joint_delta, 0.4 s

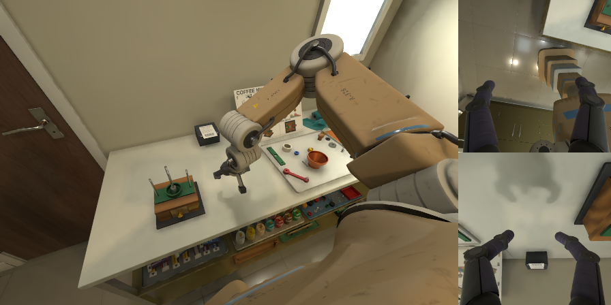R joints 110 30 -128 124 -67 -29 111, 417 -289 114, 45 -16 -88, 35 94 1, 66, tips 0 -42 146, 0 41 147. L joints 170 22 -143 100 -76 65 -129, 317 299 437, 0 0 -100, 0 -100 0, 126, tips 0 75 146, 0 -74 147. Torso joints 517. Base. Head -36 42. Camera 88 -48 593, 60 -44 -67, -58 -81 0

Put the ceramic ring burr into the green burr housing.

R467772547458523490212500t500500500i500500500 L499500501500499499500500 B500500500
